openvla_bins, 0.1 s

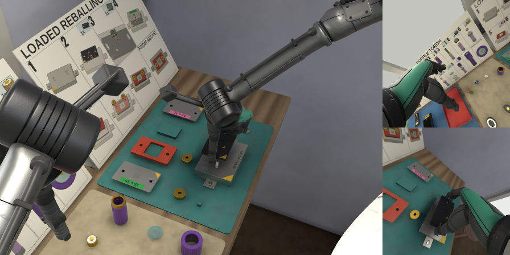R 63 29 889, -4 72 69, 37 -63 68, 87, tips 15 -5 124, 24 97 125, 6 97 125, -10 43 56, -22 41 51. L -199 97 483, -3 73 68, 87 35 -34, 96, tips 15 12 123, 21 -106 124, 4 -106 125, -13 -107 122, -28 -104 102. Base. Camera 1508, 3 -73 -68

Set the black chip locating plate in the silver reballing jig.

129 130 129 128 128 128 193 128 128 128 128 128 128 128 128 128 128 128 128 128 128 128 128 128 128 128 128 128 255 128 128 128 128 128 128 128 128 128 128 128 128 128 128 128 128 128 128
